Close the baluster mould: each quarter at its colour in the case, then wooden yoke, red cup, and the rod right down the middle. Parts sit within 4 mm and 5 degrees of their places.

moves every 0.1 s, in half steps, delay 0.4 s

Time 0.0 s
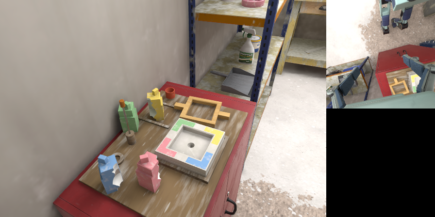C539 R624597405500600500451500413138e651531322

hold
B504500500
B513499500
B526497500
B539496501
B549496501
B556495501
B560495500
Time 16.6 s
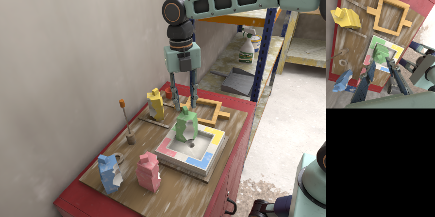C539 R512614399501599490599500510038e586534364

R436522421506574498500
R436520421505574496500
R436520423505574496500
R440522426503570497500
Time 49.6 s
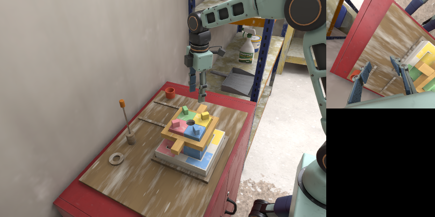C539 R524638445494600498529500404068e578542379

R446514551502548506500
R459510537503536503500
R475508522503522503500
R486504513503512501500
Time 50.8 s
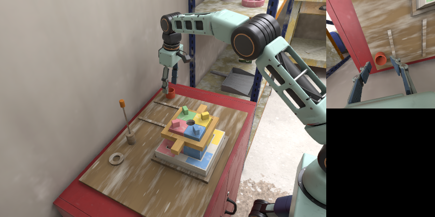C539 R499644470490599507450501413068e557564395

R499522498
hold
hold
hold
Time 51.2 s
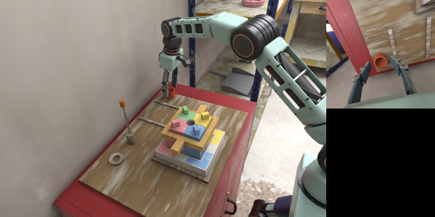C539 R499649470489599507450501413068e557565395

hold
R500500500498500501471
hold
hold
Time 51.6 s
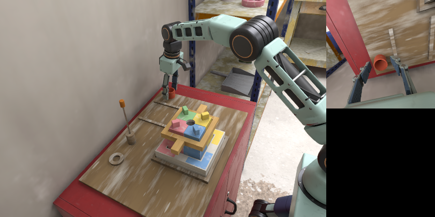C539 R499652470489599507450501413068e557565395

hold
hold
hold
R502494499
R502482495500500500495
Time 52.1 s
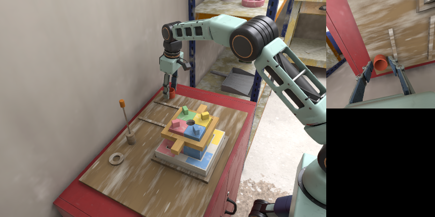C539 R499652470489599506450500413048e557565396

R504464479
R507448456
R512436436
R515434424
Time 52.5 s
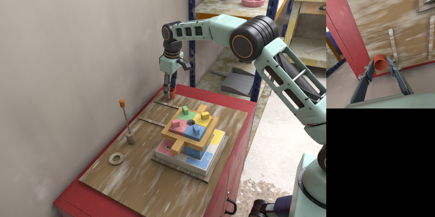C539 R499652470489599506450500413043e557565396

R517436417
R517440417499500498500
R517442419
R517440417
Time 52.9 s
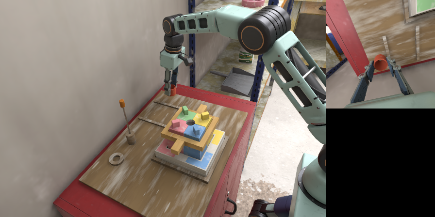C539 R500642461488599507450500413042e561556388

R516440415
R516442415
R518444414
R519448413
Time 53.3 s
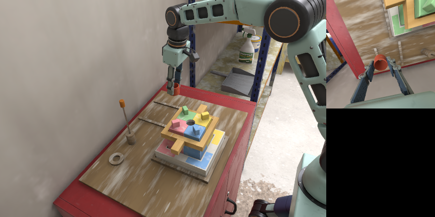C539 R504628443488599507450500413042e570543374

R516452410
R517458408499498498500
R520470404
R520490404
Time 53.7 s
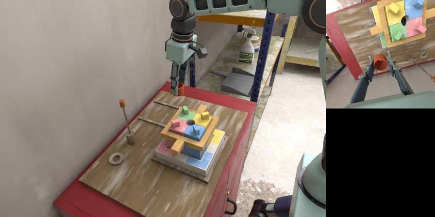C539 R508616424488599507450500413042e581535361

R517514419
R511536445
R505542472
R502534488
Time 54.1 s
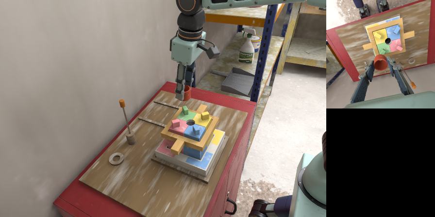C539 R513607404488599507451501413042e594531351

R500520496
hold
hold
R501500502
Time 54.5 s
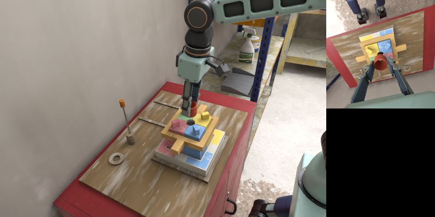C539 R516613391489599507451500413042e601530347

hold
hold
R500506500
R502514499
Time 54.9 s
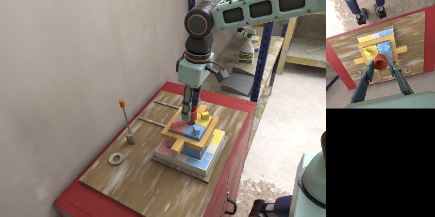C539 R516615390489599507451500413042e600530347

R500520500
R501522502
R501520502
R498512501
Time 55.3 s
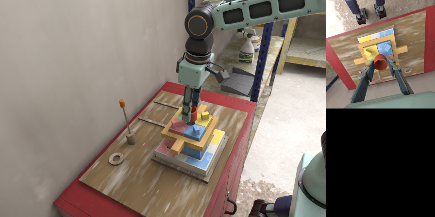C539 R516616390489599506451500413042e600530348

R498506501
hold
hold
R500502500500500500510
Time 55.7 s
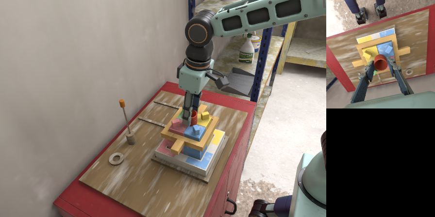C539 R516621391489599506451500413042e599530348

hold
hold
hold
hold
hold
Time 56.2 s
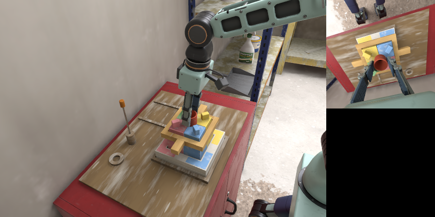C539 R516621391489599506451500413050e599530348

R500492500
R500482500
R492464506501500502500
R477442512502500504500
R456438519502500506500
R429450522505500507500
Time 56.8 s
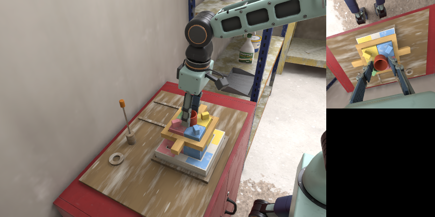C539 R516621391489599506451500413053e599530348

R412466523505500507500
R402476520504500509500
R401484518505502511500
R399488517507502510500
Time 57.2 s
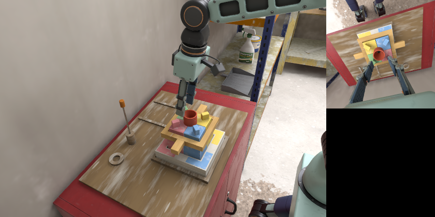C539 R511609393486599508451500413053e598530349

R399492517507500510500
R400496517506500513500
R412500518505500511500
R429506517504500509500
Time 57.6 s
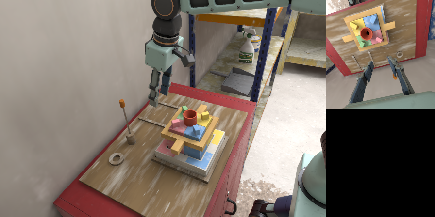C539 R490603397480597511450500413053e583533353

R448512516503500507500
R470512511502500506500
R485508506
hold
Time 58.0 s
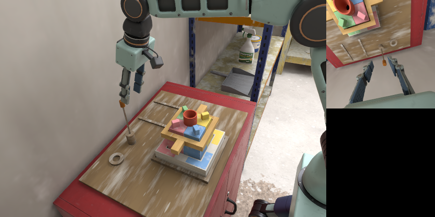C539 R469602401474595514450500413053e568539358

hold
hold
R500524500503500501488
R500544500
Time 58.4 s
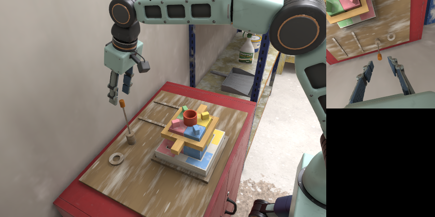C539 R461604403471594516450499413053e563543359

R500544500502500499500
R501530502
R502516499
hold
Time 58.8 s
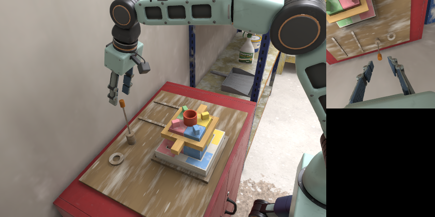C539 R461606403470594517450500413052e563542359

hold
R500500500
R500500500500498500473
hold
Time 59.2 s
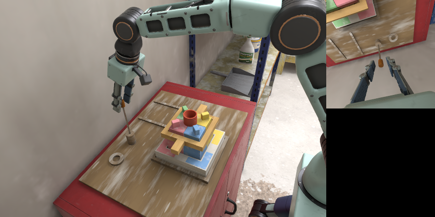C539 R461613403471594517450500413041e563542359

R500500500
hold
hold
hold
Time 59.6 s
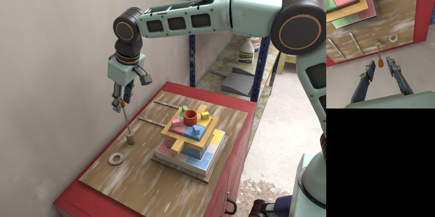C539 R461613403470594517451500413039e563542359

hold
Re493502490
hold
Re491502484
R500492500
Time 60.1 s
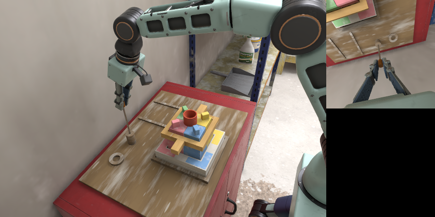C539 R461613403470594517451500413015e563542359

R499480498
R501462502
R499446503
R498436501
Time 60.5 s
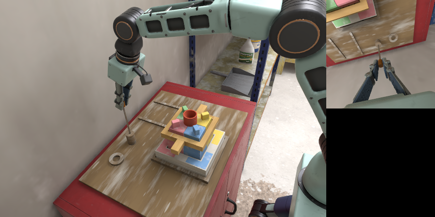C539 R461613403470594517451500413015e562543357

R500436500
R512436497
R534434492
R557432486
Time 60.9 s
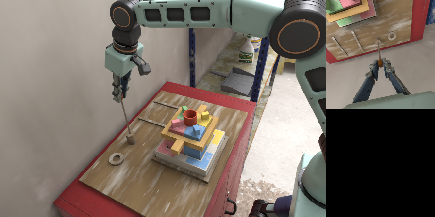C539 R461604403470594517451500413015e562543356

R575434481
R583440480
R586442478
R588444477
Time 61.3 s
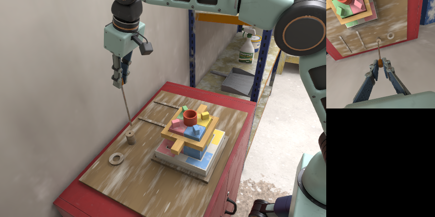C539 R466589402470594517451500413015e564541356

R591446478
R593454478
R594462475
R586476476
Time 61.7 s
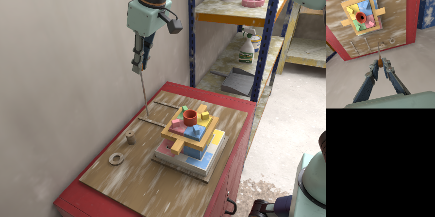C539 R485576398470594517451500413015e580534352

R576492480
R557504486
R535510489
R517510495e519500503
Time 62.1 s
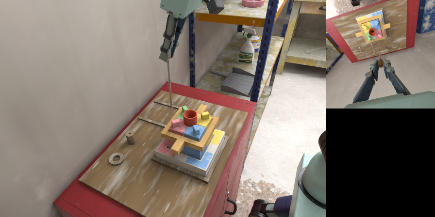C539 R505567393470594517451500413015e599530348

hold
hold
R500500500499502498500
hold
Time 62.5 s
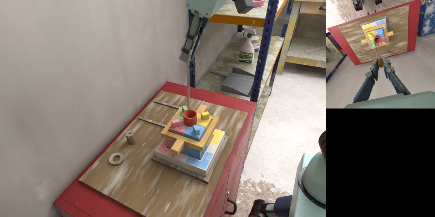C539 R516568390470594517451500413015e612530345

hold
R500510500
R501522497
R502536499
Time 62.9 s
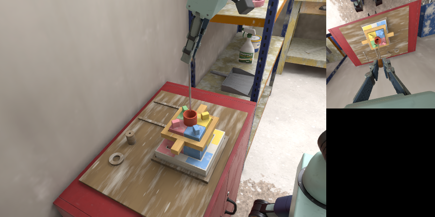C539 R516568390471594517450500413015e613530345

R500548500
R500564500
R502578499
R502584499
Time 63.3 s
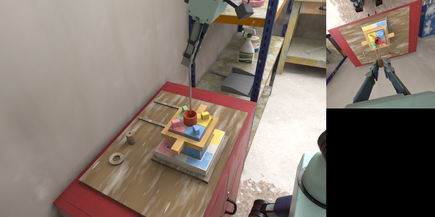C539 R516572390471594517450500413015e614530345

R500586500
R500586500
R502582499
R502564499
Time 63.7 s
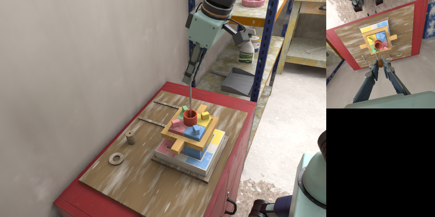C539 R517587390471594517450500413015e617530345

R502548499
R501532497502500499500
R503520497503500501500
R503514497
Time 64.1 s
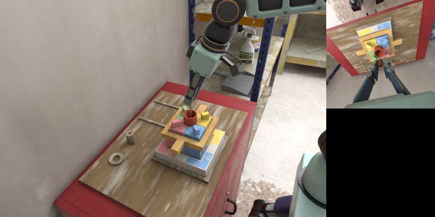C539 R517605390471594517450500413015e617530344

R503508497501500502500
hold
hold
hold
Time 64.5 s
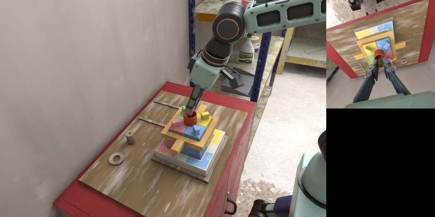C539 R517612389471594518450501413015e617530344

R500502500500500500540
R500500500500500500540
R500500500500500500540
R500500500500500500538
R500500500
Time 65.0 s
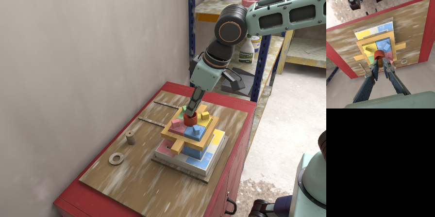C539 R517613389470594518450501413015e617530344

hold
hold
hold
R500496500
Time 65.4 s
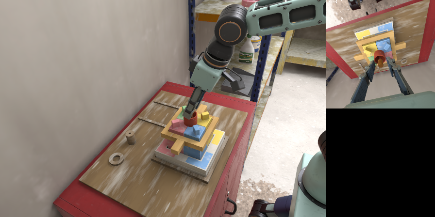C539 R517613389470594518450501413048e618530344

R504488498
R511478495
R527464486
R543450477
R556444469e570514492
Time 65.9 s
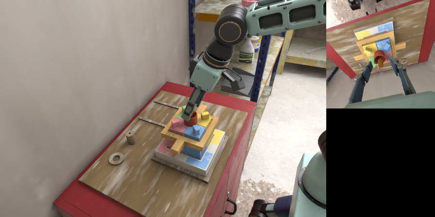C539 R517612389470594518450501413060e618530344

R560446468
R555454472
R544464477
R530478483
